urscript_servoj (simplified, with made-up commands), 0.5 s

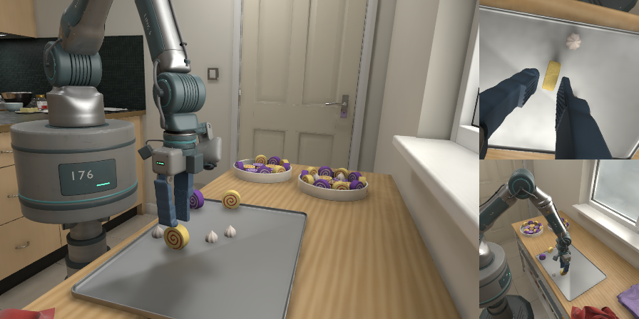R joints -13 44 111 0 25 -17, 527 111 70, 0 0 -100, -50 86 0, 30. Torso joints 231. Base. Camera 1081 -135 335, -79 56 -23, 57 82 3
servoj([-0.2213, 0.7684, 1.9297, -0.0063, 0.4446, -0.3002])
rq_move(169)
set_torso([0.231])
set_base([0.000, 0.000, 0.0000])

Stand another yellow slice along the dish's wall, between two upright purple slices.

servoj([-0.2124, 0.8237, 1.9097, -0.0084, 0.4107, -0.3026])
rq_move(194)
